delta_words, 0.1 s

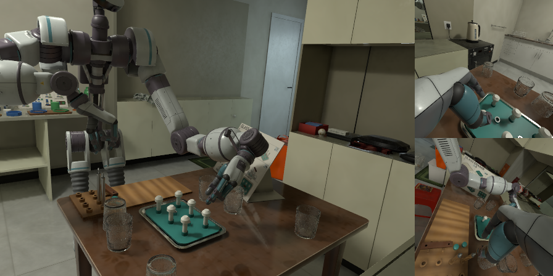R -359 320 1051, 1 100 -1, 98 0 19, 10, tips 22 36 153, 23 79 154, 9 54 92. L 39 433 932, -62 78 0, -3 -3 100, 26, tips 22 -26 153, 22 -91 155, 8 -54 92. Base. Camera 572, 2 24 97, 100 -7 0

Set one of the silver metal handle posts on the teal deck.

R left 23 down 32 away 10 tipaway 1 ccw 5 open 4t500497501i500503501m500500500 L down 1 tipaway 0 open 1t500500500i500501500m500500500 B500500500
